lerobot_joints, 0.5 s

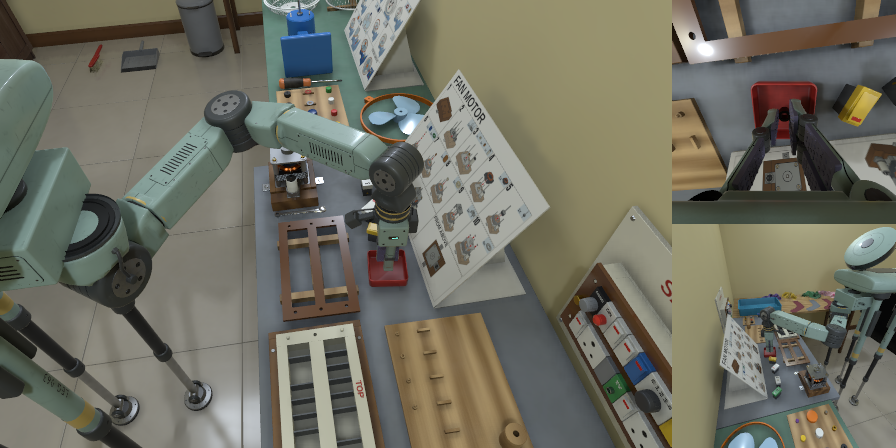R joints -57 99 83 102 79 95 142, 723 44 43, 0 0 -100, 13 99 0, 13. Torso joints 551. Base. Camera 571 -477 770, 6 66 -75, 99 -14 -4
{"j1.pos": -56.7, "j2.pos": 99.5, "j3.pos": 83.1, "j4.pos": 101.7, "j5.pos": 79.2, "j6.pos": 94.8, "j7.pos": 141.7, "grip.pos": 11, "t1.pos": 551.4, "forward.pos": 0.0, "left.pos": 0.0, "turn_left.pos": 0.0}

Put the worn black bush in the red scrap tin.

{"j1.pos": -56.9, "j2.pos": 98.6, "j3.pos": 84.2, "j4.pos": 102.3, "j5.pos": 80.3, "j6.pos": 93.8, "j7.pos": 141.5, "grip.pos": 22, "t1.pos": 551.5, "forward.pos": 0.0, "left.pos": 0.0, "turn_left.pos": 0.0}
